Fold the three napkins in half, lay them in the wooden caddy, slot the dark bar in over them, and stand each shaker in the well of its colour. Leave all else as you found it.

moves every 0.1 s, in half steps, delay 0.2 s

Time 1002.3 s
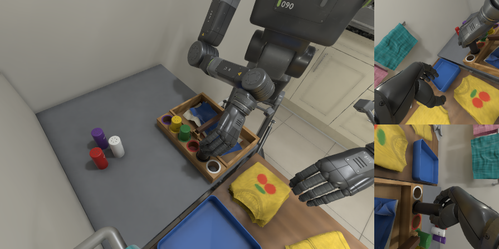C551 R529627332438578505492500400030t515527624i521572625m504572625r488566621l473569609e526608422 L581608296483598495594517528055t515488624i521418625m504418625r487417622l473415609e685565332

R499508502
R499508502
R499506502
hold
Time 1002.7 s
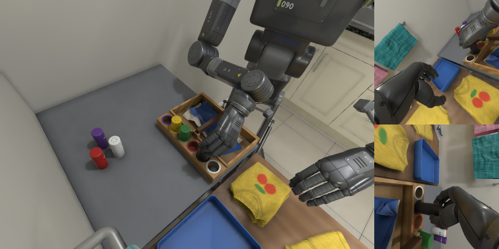C551 R529629332438578505492500400030t515527624i521572625m504572625r488566621l473569609e526608422 L581608296483598495594517528055t515488624i521418625m504418625r487417622l473415609e685565332

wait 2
R501502503
R499508502
R499512502
R498514503
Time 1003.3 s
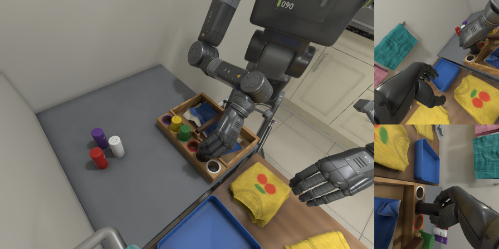C551 R529630332438578505492500400030t515527624i521572625m504572625r488566621l473569609e527609423 L581608296483598495594517528055t515488624i521418625m504418625r487417622l473415609e685565332

R500514504
R501514503
R499512502
R499510502
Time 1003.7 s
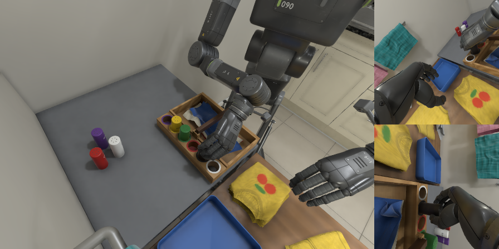C551 R529633332438578505492500400030t515527624i521572625m504572625r488566621l473569609e527609424 L581608296483598495594517528055t515488624i521418625m504418625r487417622l473415609e685565332

R498508503
R498506503
R499504502
hold
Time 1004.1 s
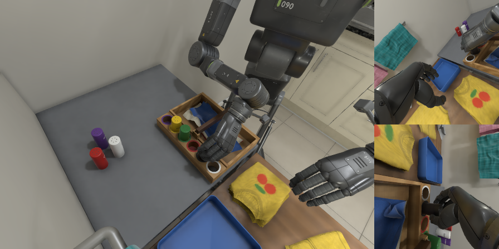C551 R529636332438578505492500400030t515527624i521572625m504572625r488566621l473569609e527610424 L581608296483598495594517528055t515488624i521418625m504418625r487417622l473415609e685565332

R501498503
hold
hold
Rt500506499i500496500m500498500
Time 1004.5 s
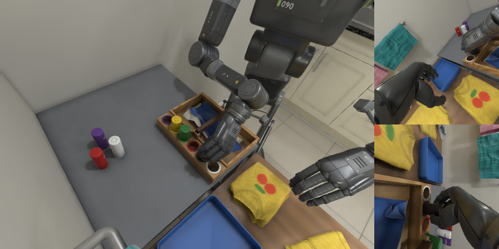C551 R529636332438578505492500400030t515526624i521572625m504571625r488566621l473569609e527610424 L581608296483598495594517528055t515488624i521418625m504418625r487417622l473415609e685565332

R499496502t499500500i500499500m500499500
Rt500499500i500501500m500501500r500501500l500501500
Rt500499500i500502500m500502500r500502500l500502500
Rt500498500i500502500m500503500r500503500l500503500
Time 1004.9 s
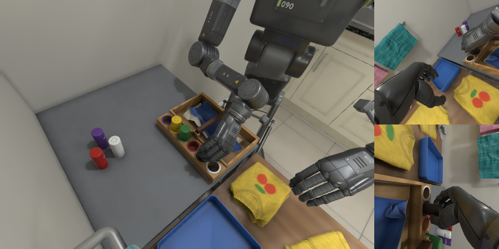C551 R529636332438578505492500400032t515525624i521572626m504572626r488566621l473569609e527610424 L581608296483598495594517528055t515488624i521418625m504418625r487417622l473415609e685565332

Rt500497500i500503500m500503500r500504500l500504500
hold
Ri500500499
Rt500497500i500499500r500505500l500505500
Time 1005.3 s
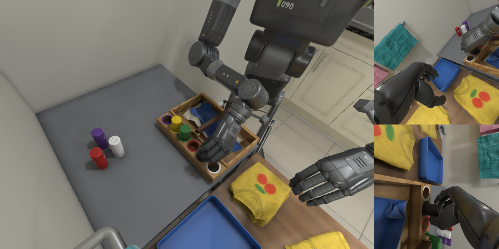C551 R529636332438578505492500400038t515523624i521575626m504575626r488570621l473572609e527610424 L581608296483598495594517528055t515488624i521418625m504418625r487417622l473415609e685565332

Rt500496500i500501500r500506500l500506500
Rt500495500i500503500m500502499r500506500l500506500
Rm500502500
hold
hold
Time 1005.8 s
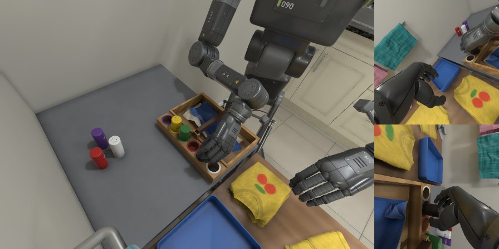C551 R529636332438578505492500400043t514518624i521576625m504576625r487577621l473579609e527610424 L581608296483598495594517528055t515488624i521418625m504418625r487417622l473415609e685565332

hold
R500486504t501499500r500501500
R500476504t501498500i500501500m500501499l499501500
R499468502r500501500
R499466502t500498500i500501500m500502500r500502500l500502500
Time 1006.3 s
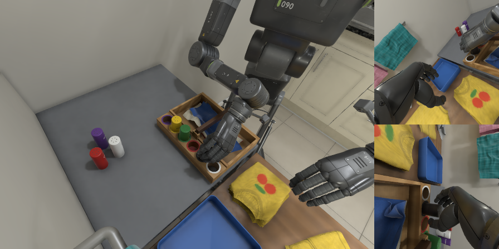C551 R529635332438578505492500400047t515516624i521578625m504578626r487578621l473580609e527610424 L581608296483598495594517528055t515488624i521418625m504418625r487417622l473415609e685565332

R497464501
R493464500499498497500t500498500i500502500m500502500r500502500l500502500
R476464497499494497500e473488494
R459466493499490494500
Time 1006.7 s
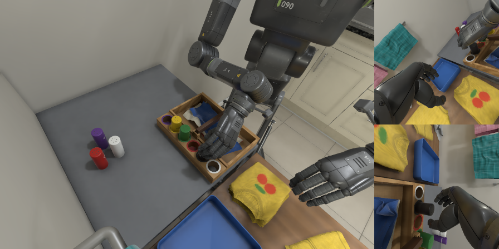C551 R529628332438579505492500400050t515514624i521579625m504580625r487580621l473582609e527609423 L581608296483598495594517528055t515488624i521418625m504418625r487417622l473415609e685565332

R448476493499488494500
R444486495500486493500
R442494498502486494500
R439496499500486493500
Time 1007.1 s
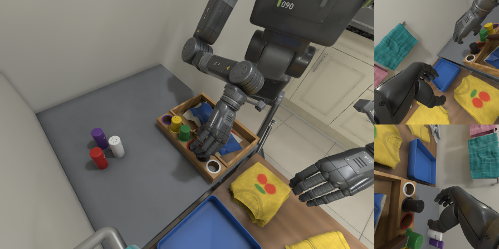C551 R521623330441581500499500400052t515513624i521581625m504581625r487581621l473583609e520606423 L581608296483598495594517528055t515488624i521418625m504418625r487417622l473415609e685565332

R437498502499486494500
R432498506499484494500 L501498503
R428498509500484496500
R424498511500486496500r500501500
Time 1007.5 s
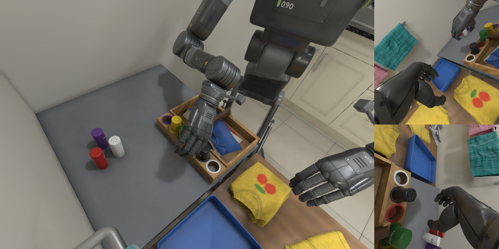C551 R509623330445583495509500400052t515513624i521581625m504581625r487581621l473583609e511603427 L581608296483598495594517528055t515488624i521418625m504418625r487417622l473415609e685565332

R424500511502486494500
R425500514500484493500
R425500514499484494500
R425500516500486496500
